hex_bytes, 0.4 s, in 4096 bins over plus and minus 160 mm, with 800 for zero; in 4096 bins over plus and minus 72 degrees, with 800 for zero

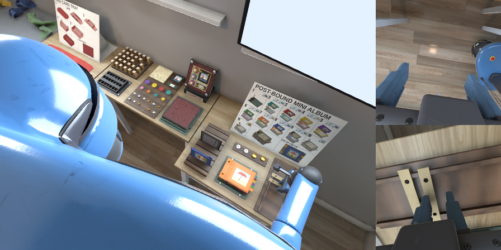R 441 896 150, 0 100 0, -53 0 -85, 26. L -466 738 502, 0 100 0, 84 0 -54, 94. Base. Camera 938, 0 88 47, 100 0 0

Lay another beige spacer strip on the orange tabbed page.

8028458727F07FD7F5B94800800800800800800000800800800
